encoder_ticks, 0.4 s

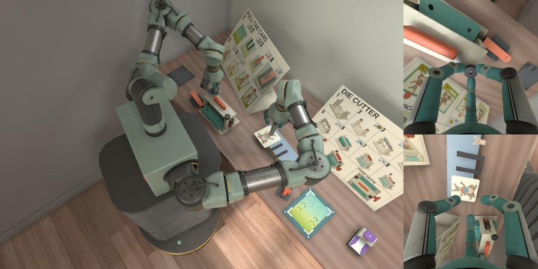R joints 95 21 -87 95 -123 116 55, 497 -62 167, -1 0 -100, -95 32 0, 44, tips 0 -30 146, 26 15 147, -26 15 147. L joints 117 56 -121 130 -110 88 -157, 377 265 127, 1 0 -100, -93 36 -1, 24, tips 0 19 145, 17 -9 146, -19 -9 146. Torso joints 326. Base. Camera -24 -430 1110, 21 44 -87, 89 -45 -1
3130,2289,1056,3131,644,3365,2670,44,0,-30,146,26,15,147,-26,15,147,3378,2684,667,3529,793,3048,256,24,0,19,145,17,-9,146,-19,-9,146,326,0,0,2048

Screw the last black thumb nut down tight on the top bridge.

3129,2289,1056,3133,644,3365,2671,44,0,-30,147,26,16,146,-26,15,147,3356,2693,707,3529,782,3084,710,32,0,24,145,21,-11,146,-22,-12,146,327,0,0,2048
